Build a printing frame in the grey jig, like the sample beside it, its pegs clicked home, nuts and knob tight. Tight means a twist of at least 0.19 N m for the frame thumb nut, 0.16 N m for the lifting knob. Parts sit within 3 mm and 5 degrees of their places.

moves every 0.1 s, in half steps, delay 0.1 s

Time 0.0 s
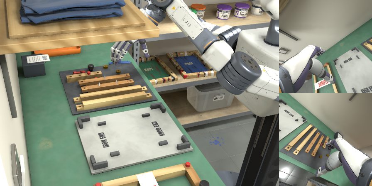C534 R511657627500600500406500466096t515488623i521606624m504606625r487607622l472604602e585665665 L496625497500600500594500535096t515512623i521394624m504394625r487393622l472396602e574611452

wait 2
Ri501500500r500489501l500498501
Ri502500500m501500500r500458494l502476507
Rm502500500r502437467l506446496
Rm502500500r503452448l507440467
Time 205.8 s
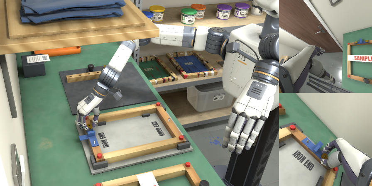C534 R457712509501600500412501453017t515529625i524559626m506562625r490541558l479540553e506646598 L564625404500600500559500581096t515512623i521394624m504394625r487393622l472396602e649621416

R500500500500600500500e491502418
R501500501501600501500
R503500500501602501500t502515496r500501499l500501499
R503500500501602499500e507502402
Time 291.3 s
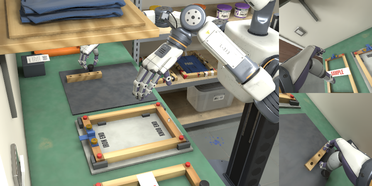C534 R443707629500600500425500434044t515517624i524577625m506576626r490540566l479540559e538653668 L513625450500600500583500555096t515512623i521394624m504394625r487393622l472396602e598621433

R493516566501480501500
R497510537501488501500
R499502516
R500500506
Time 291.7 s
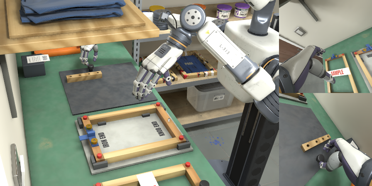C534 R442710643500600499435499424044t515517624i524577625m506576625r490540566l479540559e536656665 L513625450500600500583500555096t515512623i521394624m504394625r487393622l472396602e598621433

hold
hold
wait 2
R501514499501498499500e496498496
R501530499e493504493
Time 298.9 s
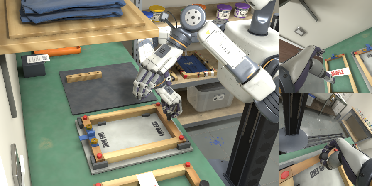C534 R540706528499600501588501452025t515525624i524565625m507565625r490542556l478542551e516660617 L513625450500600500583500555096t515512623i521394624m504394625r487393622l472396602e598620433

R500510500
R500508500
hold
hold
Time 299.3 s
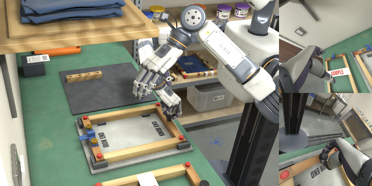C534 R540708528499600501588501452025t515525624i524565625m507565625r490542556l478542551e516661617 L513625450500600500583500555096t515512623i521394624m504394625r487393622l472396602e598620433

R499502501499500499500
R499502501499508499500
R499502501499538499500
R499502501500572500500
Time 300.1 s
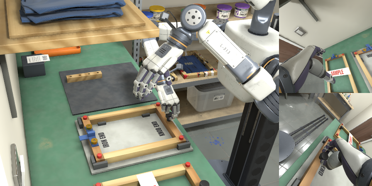C534 R540708528500600501540501408025t515526624i524566625m506566626r490543556l478542551e518658629 L514625450500600500583500555096t515512623i521394624m504394625r487393622l472396602e598620433

R500504500499594501500
R500502500500596500500
R500502500500596500500
R500502500499592501500t502511497i499494499m500493498
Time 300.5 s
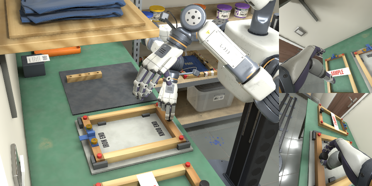C534 R540708528500600501476501403025t515526624i524566625m506566626r490543556l478542551e519662631 L514625451500600500583500555096t515512623i521394624m504394625r487393622l472396602e598620433

R500502500499562501500t501504499i500498499m500497499
R500502500500522500500t500499500i500501500m500501500
R500504500501468499500t500497500i500503500m500503500
R500504503500424500500t500496500i500505500m500505500
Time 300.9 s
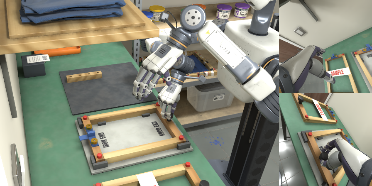C534 R540708528500600500446500416028t515524624i524567625m506567626r490543556l478542551e518666624 L513625450500600500583500555096t515512623i521394624m504394625r487393622l472396602e598620433

R499502501500404500500t500496500i500505500m500506500r500499502l500499503e502456549
R500498500499402499500t500498500r500498506e493422527
R499496499499410499500m500501499r500499504l501498506e490424501
R497496497497416500500t500501500r500499507
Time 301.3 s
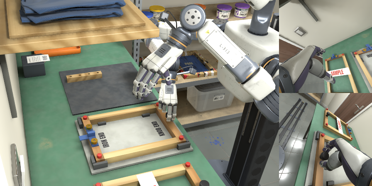C534 R541708528500600501507501400037t515521624i524572625m506574626r490541560l478541554e518657632 L513625451500600500583500555096t515512623i521394624m504394625r487393622l472396602e598620433

R499498499499416499500l500500503
R500500500500408500500l500500502
R500500500500400500500r500500502
R501500499499396499500e490518425
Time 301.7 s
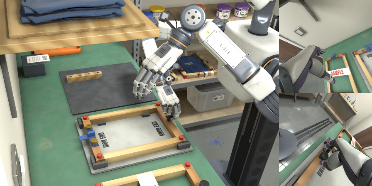C534 R540708528499600501564501423036t515521624i524572625m506573625r490540565l478540558e517654627 L513625451500600500583500555096t515512623i521394624m504394625r487393622l472396602e598620433

R501500499499392499500l500500501
R501500499500392500500
R500500500500392500500e500500398
R500500500501392501500
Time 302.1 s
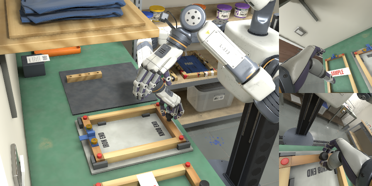C534 R540708528500600500599500488036t515521624i524572625m506573625r490540566l478539559e515658610 L513625450500600500583500555096t515512623i521394624m504394625r487393622l472396602e598621433

R500500500501392501500t500504500i500497500m500497500e508484407
R500502500501390501500t500505500i500495500m500496500e511466409
R499500499501394501500t500505500i500495500m500496500
R499500499501428501500t500499500i500495500m500496500
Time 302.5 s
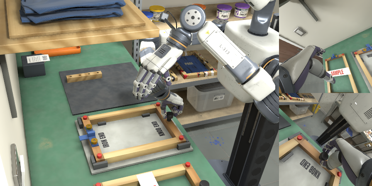C534 R540708528501600500580499559030t515524625i524569625m506569625r490540566l478539560e517654591 L513625450500600500583500555096t515512623i521394624m504394625r487393622l472396602e598621433

Ri500498500m500496500
R499502501500528503500i499500500m501496501
R499502501499574501500m501499501e488506552
R499502501499600501500t500507499i499496499m500499499r500500499
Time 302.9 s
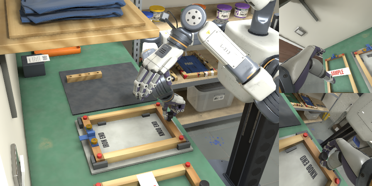C534 R541708528500600500576500565030t515522625i524568626m506566626r490540566l478539560e518653586 L514625450500600500583500555096t515512623i521394624m504394625r487393622l472396602e598620433

R497500500500608500500t501512497i499493498m499496497r500500497l501500498
R500500500500610500500t501516496i499492498m499493497e491510595
R500498500500606500500i499492498r500500497l501500497
R500498500499586499500r500500497
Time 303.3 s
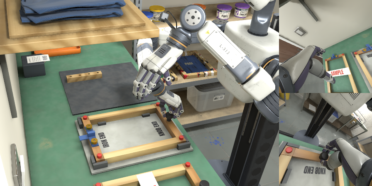C534 R540708528500600501600500497026t514525624i524567625m506567625r490540564l479539558e515655603 L513625450500600500583500555096t515512623i521394624m504394625r487393622l472396602e598621433

R500498500497560500500t503513497r500500497l500500498e502498558
R500498500497540500500t503512498i499493499m500494498r500500497l500500498
R500500500500536500500t503509498i499495499m500495498r500500497l500501498
R500500500500536500500t502509498l500501498
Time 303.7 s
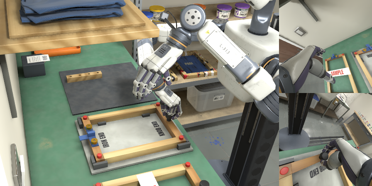C534 R540708528500600500590500456026t515525624i524566626m506566625r490540560l479540555e515655615 L513625450500600500583500555096t515512623i521394624m504394625r487393622l472396602e598620433

R500500500500536500500i499494498r500501498l500501498e502486530
R500500500500556500500m500496499r500501498l500501498
R499500501500582500500
R499498501499592501500
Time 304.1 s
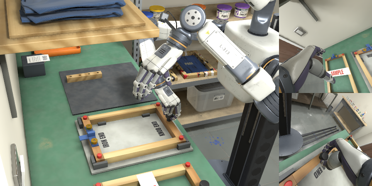C534 R540708528500600501570500428027t515525624i524566625m506566625r490541557l478541552e516653622 L513625450500600500583500555096t515512623i521394624m504394625r487393622l472396602e598621433

R500498500499584501500t502511498r499501499l500501499
R500500500500580500500t502512497i499492498m500494497e506486525 Le500498500
R501500501500580500500t502514497m500493497r499501499e507534518
R501500501500584500500t502512497m500494498r500502499e509576508
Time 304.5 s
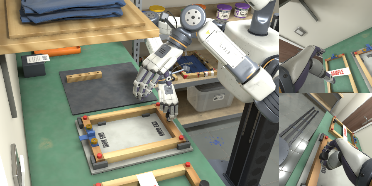C534 R540708528500600500517501401026t515525624i524566625m506567625r490542556l478542551e517648630 L513625450500600500583500555096t515512623i521394624m504394625r487393622l472396602e598620433

R500500500500590500500t503510498i499493499m500495499e507588487
R500500500500600500500t503512497i499493498m500494498r500501500
R500498500500588500500t502507499i499496499m500496499
R500500500500550500500t500501500i500499500m500499500r500499500
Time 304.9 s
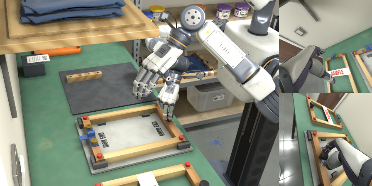C534 R540708528500600500455500411026t514526624i524566625m506567625r490543556l478542551e518662628 L513625451500600500583500555096t515512623i521394624m504394625r487393622l472396602e598620433

R500500500501496501500t500498500i500502500m500502500
R500502500501442501500t500497500i500504500m500504500
R499502501501412501500t500497500
R499500501500406500500i500503500m500503500e502454535
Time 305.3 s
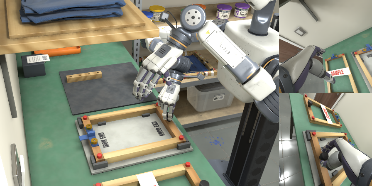C534 R540708528500600500466500406032t514522624i524569626m506570626r490542556l478542551e518663627 L513625450500600500583500555096t515512623i521394624m504394625r487393622l472396602e598620433

R500498500499412499500t500499500r500499502l500500503
R499498499499442499500t501500500r500498506l501498505
R499500499499476499500i500501500r500499505l501497506
R500500500l500499503
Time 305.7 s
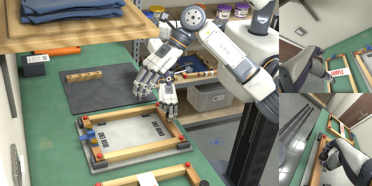C534 R540708528499600500515500401036t514521624i524572626m506572626r490541560l478541555e518656632 L513625450500600500583500555096t515512623i521394624m504394625r487393622l472396602e598620433

Rr500501504l500500502
Rl500500502
Rr500500502
R500500500500496500500r500499501
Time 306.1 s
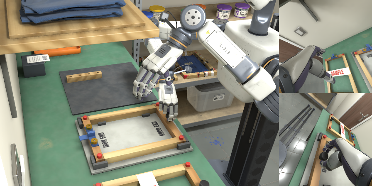C534 R540708528500600500515500401036t515521624i524572626m506572626r490541564l478540558e518657632 L513625450500600500583500555096t515512623i521394624m504394625r487393622l472396602e598620433

R500500500500468500500r500499501
R500502500501436501500l501499501
R499500499500416500500r500500501
R500500500501402499500
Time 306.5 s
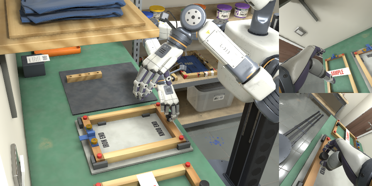C534 R540708528499600500543501410036t515521624i524572626m506572626r490540565l479539559e518656630 L514625451500600500583500555096t515512623i521394624m504394625r487393622l472396602e598620433

R500500500500396500500
R501500499500392500500
R501500499500392500500e493502405
R501500499500390500500
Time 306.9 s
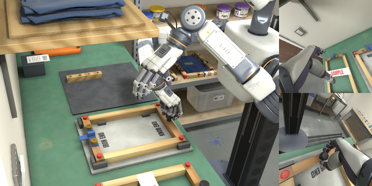C534 R540708528500600500592500461036t515521624i524572626m506572626r490540566l479539560e516660617 L513625450500600500583500555096t515512623i521394624m504394625r487393622l472396602e598620433

R499500499500392500500
R500500500500392500500e505486404
R500500500501392501500t500505500i500494500m500494500e508464407
R500500500501390501500e510434414
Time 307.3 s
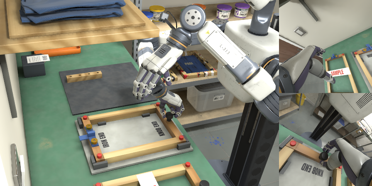C534 R540708528501600499593500536036t515521624i524572626m506572626r490540566l479539560e516659598 L513625450500600500583500555096t515512623i521394624m504394625r487393622l472396602e598620433

R499500499501412501500t500505500i500494500m500494500
R500500500501452501500t500499500i500499500
R499500501500504500500t500505499i499496499m500497499
R497502503499558501500t500511497i499494498m500496497r500500497l500500498
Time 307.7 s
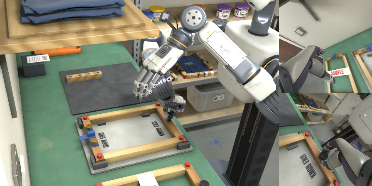C534 R541708528500600500565500576028t515524625i524568626m506566626r490540566l479539560e518651585 L514625450500600500583500555096t515512623i521394624m504394625r487393622l472396602e598621433

R497502500499594501500t501516496i499492498m500494497l501500497
R499500501500608500500r500500497e485508584
R499500501500610500500t504514497m499493498r500500497l501501497
R499500501500610500500r500500497
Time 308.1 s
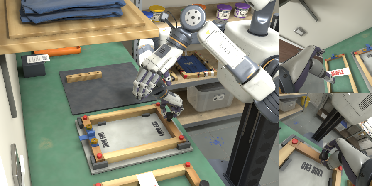C534 R540708528500600500597500524026t513526624i524566625m507566625r490540563l479539557e516653596 L513625450500600500583500555096t515512623i521394624m504394625r487393622l472396602e598621433

R500500500500610500500i498492498r500500497l500500498e498500599
R500500503499610499500r500500497l500500498
R500500503497608500500e507482595
R501500501497604500500r500501498l500501498
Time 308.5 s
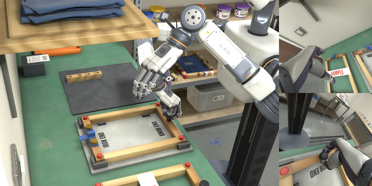C534 R540708528500600501587501450026t514526624i524567625m506566625r491540559l479540554e515653615 L513625450500600500583500555096t515512623i521394624m504394625r487393622l472396602e598620433

R500500500500600500500
R501500501499590499500e509458542
R501500501497582500500r499501499l500501499
R501500501497578500500e504498524
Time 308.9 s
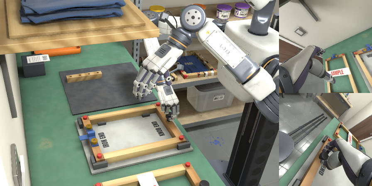C534 R540708528500600501538501407026t514526624i524567626m505566625r491541557l479540552e516646628 L513625450500600500583500555096t515512623i521394624m504394625r487393622l472396602e598620433

R504500501500580500500e506554517 Le500500500
R503500500500582500500r500501499l500501499e506592506
R500500500500592500500e504588482
R500500500499602501500t503513497i499492498
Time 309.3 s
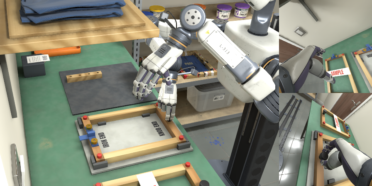C534 R540708528500600501483501401026t514526624i524567625m505566625r490542556l478542551e518653631 L513625451500600500583500555096t515512623i521394624m504394625r487393622l472396602e598620433

R501500499499578501500t501506499i500496499m500497499
Rt499500500i500501500m500501500r500499501l500499501
R501500499500480500500t500498500i500503500m500503500
R501502501500430500500t501496500i500505500m500505500
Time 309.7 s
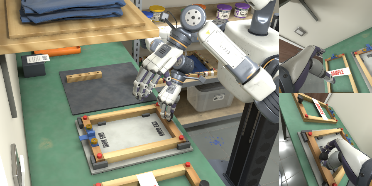C534 R540708528500600501445500416028t513524624i524568626m505567625r490542557l478542551e517662624 L513625450500600500583500555096t515512623i521394624m504394625r487393622l472396602e598620433

R501502501500408500500e503454551
R500498500499410499500t500498500
R499496499499414499500m500502500r500500503l501499502
R499498499499416499500r500499504l501499504
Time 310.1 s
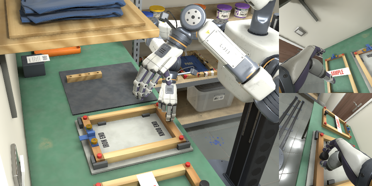C534 R541709528500600501502501400036t514521624i524572626m505571625r490541557l478541552e518655631 L513625451500600500583500555096t515512623i521394624m504394625r487393622l472396602e598620433

R497500500497416500500t501500500m501501500r500499503l500499503
R499500499499412499500r500499505l501498503
R500500500500406500500l501498503
R501500499500398500500r500501503
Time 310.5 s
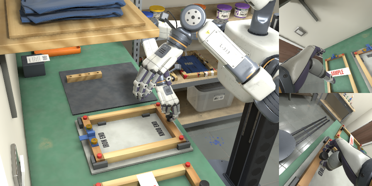C534 R540708528500600500558500419036t515521624i524572626m506572625r490540563l479539556e517654628 L513625451500600500583500555096t515512623i521394624m504394625r487393622l472396602e598620433

R501500499500392500500r500500502e490510417
R501500499500390500500l500501501
R500500500500392500500
R503500500500392500500l500501501e501486402
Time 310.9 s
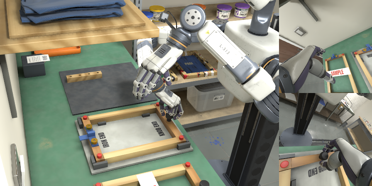C534 R540708528500600500598500480036t515521624i524572626m506572625r490540565l479539558e515657612 L513625450500600500583500555096t515512623i521394624m504394625r487393622l472396602e598620433

R500500500500392500500
R500500500501392501500t500505500i500494500m500495500e511478407
R500502500501392501500e514460412
R500500500501412501500t500505500i500494500m500495500e512440428
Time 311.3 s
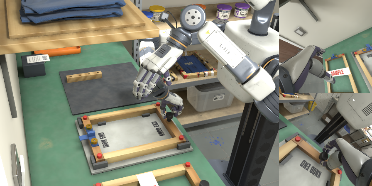C534 R540708528501600500584499553031t515523624i524569626m506570625r490540566l479539559e517655593 L513625450500600500583500555096t515512623i521394624m504394625r487393622l472396602e598620433

R500500500501452501500t500499500i500499500m500495500e507448465
R499502501500504503500m500498500
R497502500499558501500t500506499i499495499m500498499e490498535
R497502500500594500500t500512497i499493498m500496498r500501498l500500498
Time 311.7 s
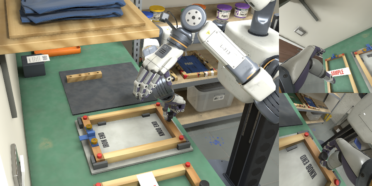C534 R540708528500600500571500570029t515523625i524567626m506566626r490540566l479539559e518646585 L514625450500600500583500555096t515512623i521394624m504394625r487393622l472396602e598621433

R499500501500608500500t501515497i499492498m500494498r500500497l501500497
R499500501500588500500t502514497i499491498m499493498r500500497
R500500500499550499500t503514497m499493497r500500497l501501498
R500500500t504514497r500500497l500500498
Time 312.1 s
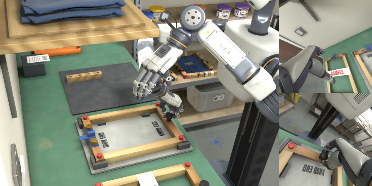C534 R540708528500600500599500513026t513525624i524566626m506566625r490540563l479539556e515649599 L513625450500600500583500556096t515512623i521394624m504394625r487393622l472396602e598620433

Rr500500497l500500498
hold
R500500500500504500500m500494498r500501497l500501498
R500500500501538501500
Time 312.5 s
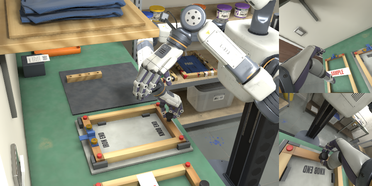C534 R540708528500600500599500511026t514525624i525566626m506566625r491540559l479540554e515649601 L513625450500600500583500555096t515512623i521394624m504394625r487393622l472396602e598620433

R500500500501578501500e497498571
R500500503499602501500r499501498l500501498
R500500503497608500500e503478596
R500500503499608499500
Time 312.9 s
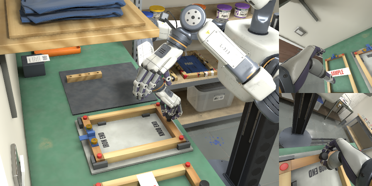C534 R540708528499600500591501458025t514525624i525566626m506566625r490541557l478541552e515649612 L513625450500600500583500555096t515512623i521394624m504394625r487393622l472396602e598620433

R499500501499608499500t504514497r500502499e512442568
R500500500500592500500
R501500501499576501500e510428518
R501500501500566500500
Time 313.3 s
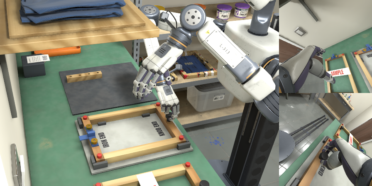C534 R540708528500600501543501410025t515525624i525566626m506566625r490543556l478541551e516639626 L513625451500600500583500555096t515512623i521394624m504394625r487393622l472396602e598620433

R501502501500564500500e504488507
R504502501500566500500e499546516
R501500501500570500500e496584516
R501502501500578500500e494590500 Le500498500
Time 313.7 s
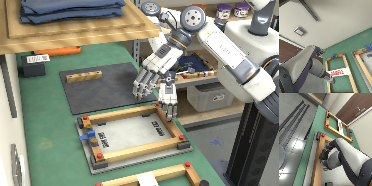C534 R540708528500600500498500400025t514525624i525566626m506566625r490543556l478541551e517636628 L513625450500600500583500555096t515512623i521394624m504394625r487393622l472396602e598621433

R500502500501590501500
R501500499500584503500t503509498i499495498m500496499
R501500499500550503500t500501500i500499500m500499500
R500502500500502500500t500498500i500502500m500502500
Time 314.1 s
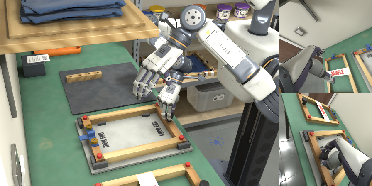C534 R540708528500600500446500416026t514525624i525566626m506566625r490543556l478541551e516649624 L513625450500600500583500555096t515512623i521394624m504394625r487393622l472396602e598620433

R501502501503450500500t500497500i500504500m500504500
R501502501501418501500t501495500i500507500m500506500r500499501l500499501e506460542
R500500500500412500500t501497500i499505500m500505500r500499502l501498503
R497500500500420500500t501499500i499502500r500498506l501498505e504450513
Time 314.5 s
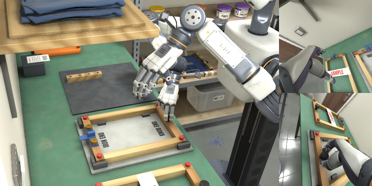C534 R541709528500600501479501402036t514521625i525572626m506571625r490542556l478541551e516647628 L513625451500600500583500555096t515512623i521394624m504394625r487393622l472396602e598620433

R497500500500424500500t500501500m500501500r500499504
R497498500499428499500m500499500r500497504
R499498499499428499500r500498503l500500502e496526490 Le500502500
R501500499499422499500r500499503e494566483
